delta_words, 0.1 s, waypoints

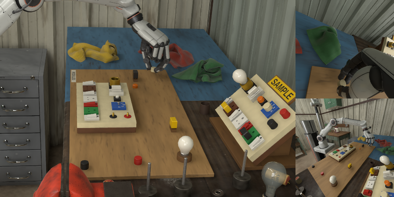R 65 693 1855, 0 100 0, 94 0 -35, 14, tips 21 48 177, 34 83 178, 9 83 178, -14 57 87, -30 56 78. Base. Camera 755, 2 41 91, 100 -6 0

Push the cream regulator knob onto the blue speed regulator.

R left 12 up 17 near 38 cw 1 close 14t501515496i498491497m500493497r499501496l500501497 B500500500
